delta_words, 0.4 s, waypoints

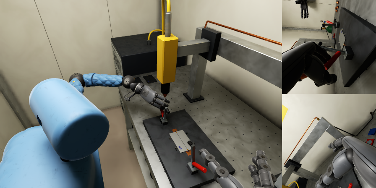R 181 326 213, 5 5 100, 99 12 -6, 96, tips 17 -13 122, 29 106 123, 6 107 125, -18 107 121. L 87 567 691, 78 62 10, -34 28 90, 35, tips 17 -18 123, 25 -65 123, 6 -75 125, -15 -76 121. Camera 645, -3 58 82, 100 5 0

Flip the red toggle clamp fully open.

R up 1 away 1 tipaway 0 L left 12 up 3 near 3 tipleft 1 open 17t500510500i502484501m500490500r499491500
